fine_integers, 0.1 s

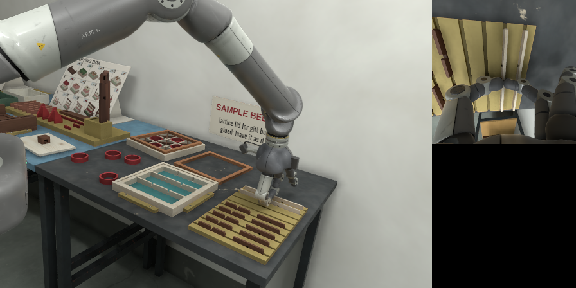R 758 33 20, 11 6 -99, 86 49 13, 0, tips 0 -13 158, 30 120 162, 0 9 159, -30 120 162. Camera 175 -613 447, 49 81 -31, 87 -48 11
75843,3284,1993,15458,26527,1654,0,0,-1276,15776,3034,11956,16160,0,936,15926,-3034,11950,16164

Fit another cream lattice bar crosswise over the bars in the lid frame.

75852,3283,1965,15457,26528,1654,0,0,-1139,15702,3034,11356,16560,0,597,15718,-3034,11350,16564
